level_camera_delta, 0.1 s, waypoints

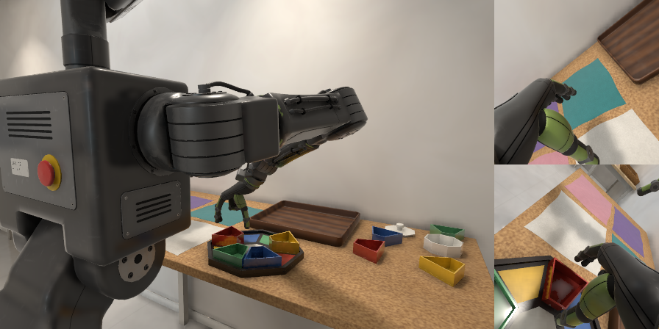R -43 306 872, 0 100 0, -85 0 53, 90, tips 15 -6 124, 24 99 125, 6 100 125, -10 40 66, -22 40 59. L -158 176 1027, 0 100 0, -50 0 -87, 96, tips 15 12 123, 21 -106 124, 4 -106 125, -13 -107 122, -28 -104 102. Base. Camera 386, 0 14 99, 100 -1 0

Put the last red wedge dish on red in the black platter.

R531493486500453500499t500501500i500499500m500500499r500500500l501499501 L500500500500500500500 B500500500
